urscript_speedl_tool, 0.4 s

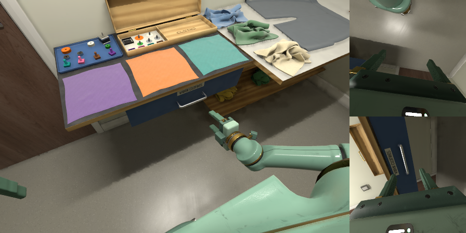R 153 552 375, -41 34 85, 16 94 -30, 61. L -355 346 42, 0 100 0, -90 0 -43, 110. Base. Head -26 54. Camera 1278, 0 81 58, 100 0 0

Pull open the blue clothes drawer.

speedl(in_tool([-0.002, 0.043, 0.015, 0.00, 0.00, 0.00]), a=5) # right
rq_move(114) # right
speedl(in_tool([0.000, 0.000, 0.000, 0.00, 0.00, 0.00]), a=5) # left
rq_move(0) # left
set_base([0.000, 0.000, 0.000])
set_head([0.00, 0.00])
